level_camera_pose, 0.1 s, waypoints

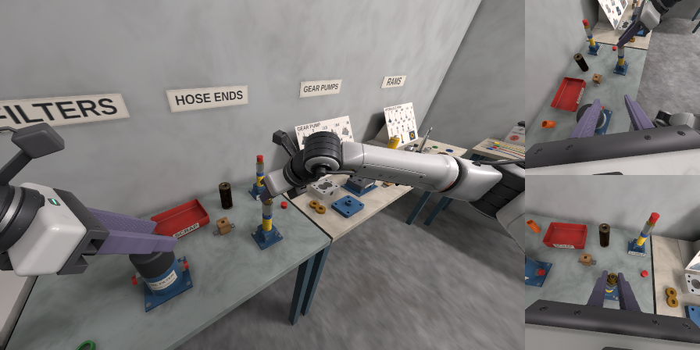R 17 339 413, -34 79 51, 84 1 55, 23. L -192 265 210, 33 79 51, 84 0 -55, 56. Base. Camera 1329, 0 54 84, 100 0 0
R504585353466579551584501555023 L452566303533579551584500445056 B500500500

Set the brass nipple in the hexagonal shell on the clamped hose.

R504585353466579550584501554037 L452566303532580551584500446056
